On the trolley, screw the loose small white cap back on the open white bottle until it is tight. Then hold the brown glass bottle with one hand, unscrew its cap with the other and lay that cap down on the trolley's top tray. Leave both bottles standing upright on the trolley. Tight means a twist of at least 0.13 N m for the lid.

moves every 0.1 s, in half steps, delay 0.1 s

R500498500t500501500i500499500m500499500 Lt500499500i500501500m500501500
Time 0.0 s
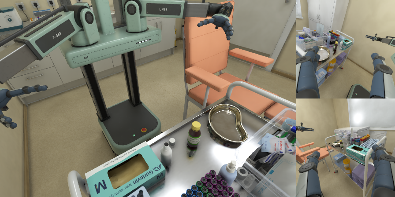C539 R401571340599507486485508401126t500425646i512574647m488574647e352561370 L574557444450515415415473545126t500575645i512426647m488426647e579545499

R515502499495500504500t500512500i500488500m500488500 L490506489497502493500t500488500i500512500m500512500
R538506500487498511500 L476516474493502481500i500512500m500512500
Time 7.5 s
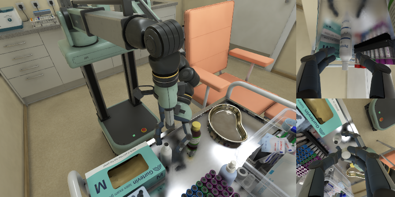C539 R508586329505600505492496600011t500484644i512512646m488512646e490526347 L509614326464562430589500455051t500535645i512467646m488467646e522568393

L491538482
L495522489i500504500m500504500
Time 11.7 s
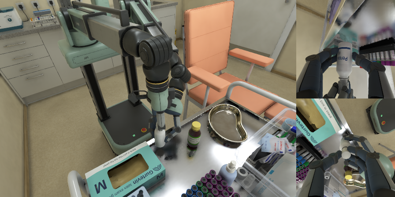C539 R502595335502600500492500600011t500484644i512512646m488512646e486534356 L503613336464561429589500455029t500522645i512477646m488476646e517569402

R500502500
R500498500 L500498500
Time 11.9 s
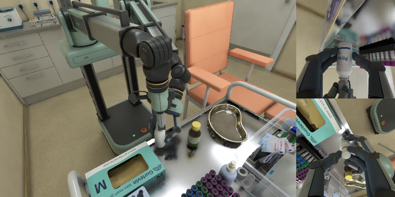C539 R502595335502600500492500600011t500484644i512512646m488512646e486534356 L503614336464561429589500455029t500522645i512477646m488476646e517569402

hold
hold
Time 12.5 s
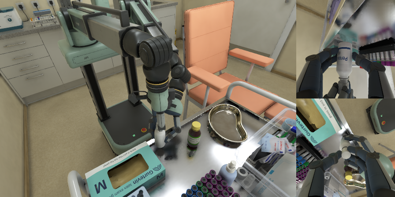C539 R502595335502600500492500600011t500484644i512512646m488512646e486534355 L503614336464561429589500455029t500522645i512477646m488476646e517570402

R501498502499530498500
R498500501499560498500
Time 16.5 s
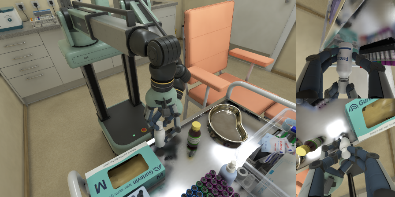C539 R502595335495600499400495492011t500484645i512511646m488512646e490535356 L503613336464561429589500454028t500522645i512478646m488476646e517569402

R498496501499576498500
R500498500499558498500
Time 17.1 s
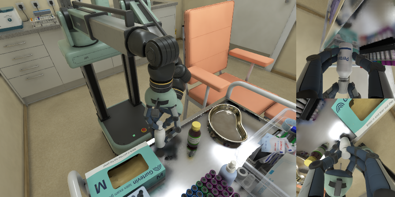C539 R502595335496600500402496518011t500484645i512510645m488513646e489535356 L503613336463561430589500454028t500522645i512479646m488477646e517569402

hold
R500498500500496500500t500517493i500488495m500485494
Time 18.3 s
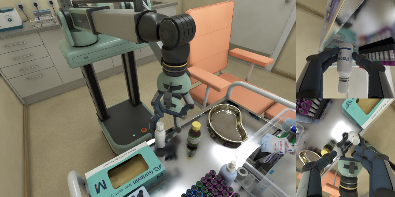C539 R514585338498600500404498529042t500470645i512529646m488528647e497526357 L503613335466561429590500457028t500522645i512479646m488477646e517569402

R545528509501518497500 L503508488504460500500
R518524505 L500514491504454500500
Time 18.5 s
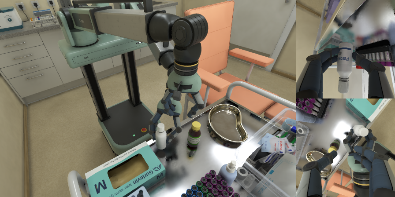C539 R519586339499600500407499536041t500470645i512529646m488528647e503527358 L504613335470562427593501463028t500522645i512479646m488477646e514569402

L499516494503452501500
L498520496500450500500
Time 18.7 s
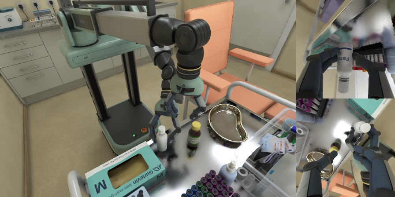C539 R521590340500600500408500539040t500471645i512529646m488528647e505529358 L504615333483563425598502479028t500522645i512479646m488477646e509569403

L497524499500454500500t500479492i500514495m500518493
L497524499498466501500t500493498i500505499m500506499
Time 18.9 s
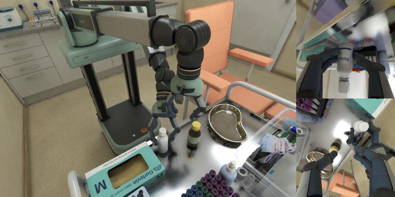C539 R522590340500600500408500539040t500471645i512529646m488528647e505530358 L504617333494564423600501494028t500523645i512479646m488477646e504571403

L498522501t500501500i500499500m500499500
L498514501t500503500i500497500m500497500
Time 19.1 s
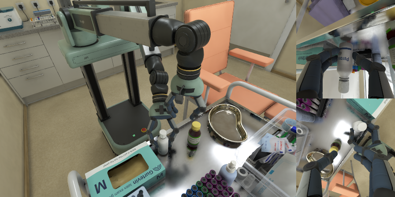C539 R522590340500600500408500539040t500471645i512529646m488528647e505530358 L504619333501563423600502502029t500523645i512478646m488476646e499573404

Lt500504500i500495500m500495500
Lt500511500i500489500m500490500
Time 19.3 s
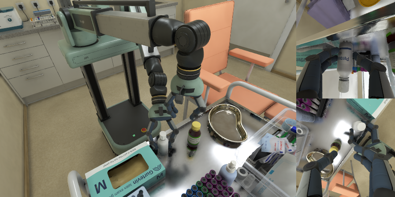C539 R522590340500600500408500539040t500471645i512529646m488528647e505530358 L504621333502563422600502505033t500525645i512476646m488474646e498574404

hold
Lt500507500m500495500
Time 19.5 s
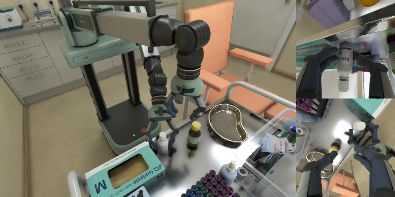C539 R521590340500600500408500539040t500471645i512529646m488528647e505530358 L504621333502563422600502505044t500531645i512471646m488469646e498574404

Lt500502500
L501494502t500503500i500496500m500497500
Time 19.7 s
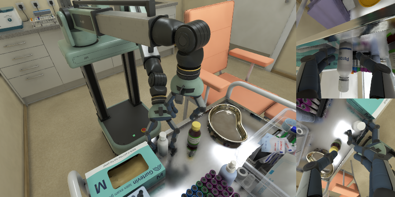C539 R521590340500600500408500539040t500471645i512529646m488528647e505530358 L504621333502563422600502505052t500535645i512467646m488466646e498574404

R500498500 L502476513
L505452529
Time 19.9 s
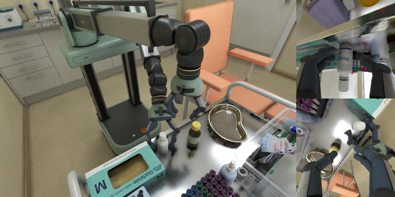C539 R521590340500600500408500539040t500471645i512529646m488528647e505530358 L504621333502563422600502505054t500536645i512465646m488465646e498574404

R502498499 L516430561499504498500
L531420592495508498500
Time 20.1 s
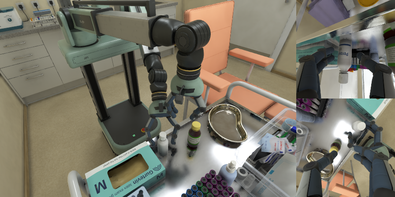C539 R522590340500600500408500539040t500471645i512529646m488528647e505530358 L505617336502563422600502505057t500537645i512464646m488464646e498572406

L550436616493512499500
L567456625491514500500
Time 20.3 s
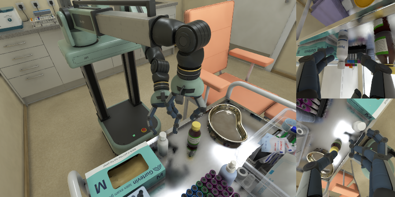C539 R522590339500600500408500539040t500471645i512529646m488528647e505530358 L508610344501562421600501502057t500537645i512464646m488464646e500566413

L593474613490516498500
L614482587488518499500
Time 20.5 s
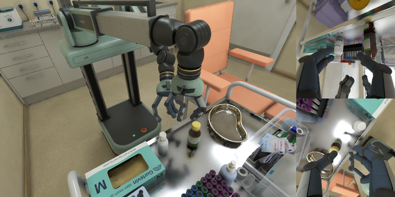C539 R522590339500600500408500539040t500471645i512529646m488528647e505530358 L513606355497560420600501498057t500537645i512464646m488464646e505563424

L620492542490516498500
L612502501491512500500
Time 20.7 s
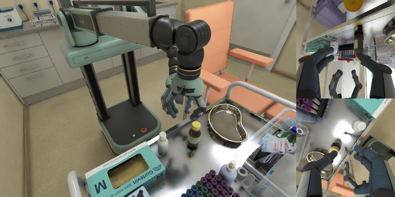C539 R522590339500600500408500539040t500471645i512529646m488528647e505530358 L523605362493557418600501492057t500537645i512464646m488464646e514563432

L576512470495506498500
L539520461
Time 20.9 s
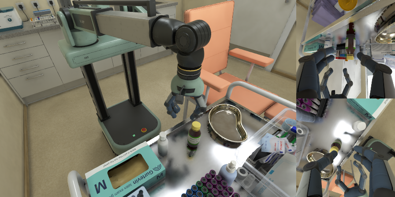C539 R522590339500600500408500539040t500471645i512529646m488528647e505530358 L533605362490555417599501489057t500537645i512464646m488464646e524564434

R498498501 L510516471
hold
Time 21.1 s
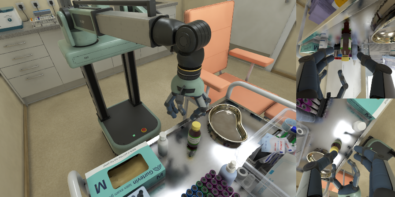C539 R522590339500600500408500539040t500471645i512529646m488528647e505530358 L536607358490555417599500488057t500537645i512464646m488464646e529566430

L498500496500500500500
hold
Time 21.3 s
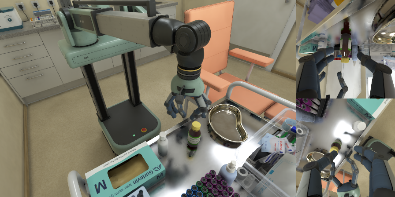C539 R522590340500600500408500539040t500471645i512529646m488528647e505530358 L536608357490555417599500488057t500537645i512464646m488464646e529567428

L500498500
R500498500 L501500497
L498508487
L495518471
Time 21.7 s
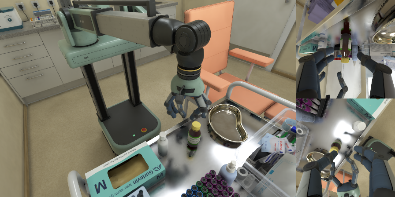C539 R522590339500600500408500539040t500471645i512529646m488528647e505530358 L536608357490555417599500488057t500537645i512464646m488464646e529567428

L493532448
L492542433
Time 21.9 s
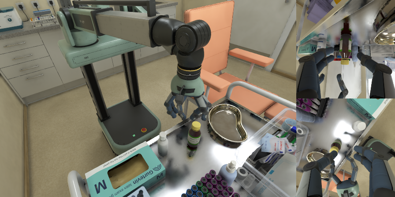C539 R522590339500600500408500539040t500471645i512529646m488528647e505530358 L535610354490555417599500488057t500537645i512464646m488464646e529568426

L491542431
L493536444t500495500i500505500m500505500
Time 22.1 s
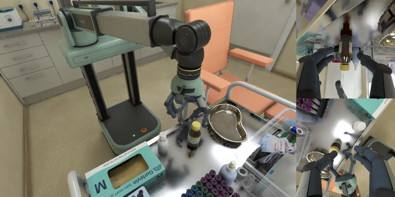C539 R522590339500600500408500539040t500471645i512529646m488528647e505530358 L535614348490555417599500488057t500537645i512464646m488464646e529571421

L493522463
L497512479t500495500
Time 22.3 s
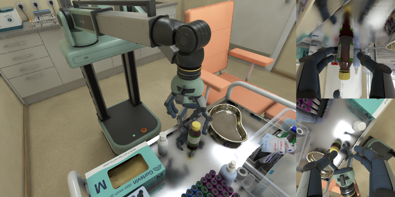C539 R522590339500600500408500539040t500471645i512529646m488528647e505530358 L534617343490555417599500488054t500536645i512465646m488465646e529575416

L497504490t500495500i500504500m500505500
Lt500495500i500504500m500505500
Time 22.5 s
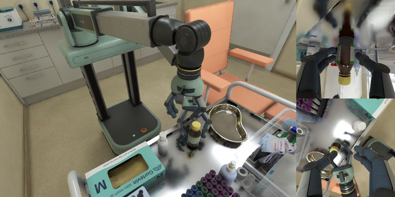C539 R522590339500600500408500539040t500471645i512529646m488528647e505530358 L534618341490555417599500488048t500533645i512468646m488468646e529576413

Lt500495500i500504500
Lt500495500i500504500m500505500
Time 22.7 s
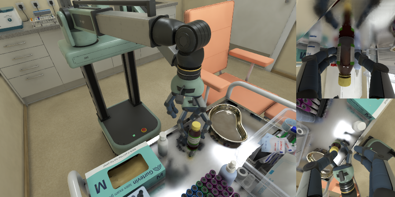C539 R522590339500600500408500539040t500471645i512529646m488528647e505530358 L534618341490555417599500488042t500530645i512470646m488471646e529576413

Lt500495500i500504500m500504500
Lt500501500i500504501m500499500
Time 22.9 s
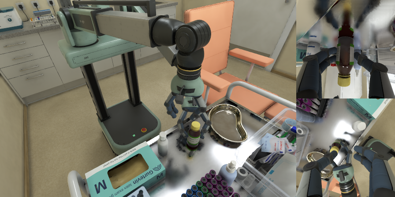C539 R522590339500600500408500539040t500471645i512529646m488528647e505530358 L534618341490555417599500488039t500528646i512472646m488472647e529576413

Lt500494498i500503499m500504499
Lt500483494i500511497m500513496
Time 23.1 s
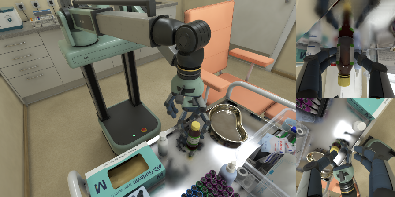C539 R522590339500600500408500539040t500471645i512529646m488528647e505530358 L534618341490555417599500488040t500529646i512472647m488472647e529576413

Lt500472489i500519494m500521494
L501496502t500471488i500521493m500522493
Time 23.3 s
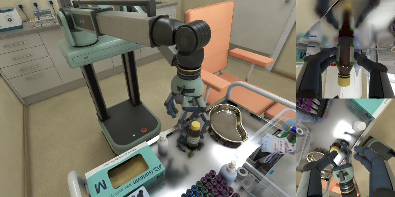C539 R522590339500600500408500539040t500471645i512528646m488528647e505530358 L534618341490555417599500488037t500526645i512473646m488473646e529576413

L501490502498502501500i500522493m500523493
L499484503
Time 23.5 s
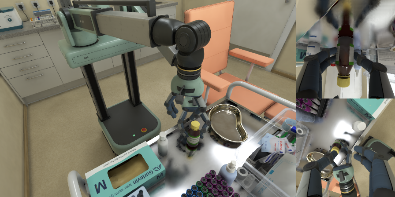C539 R522590339500600500408500539040t500471645i512529646m488528647e505530358 L534618341490555417599500488035t500525645i512473646m488473646e529576413

R497502504 L485484505
R494506505 L468486507
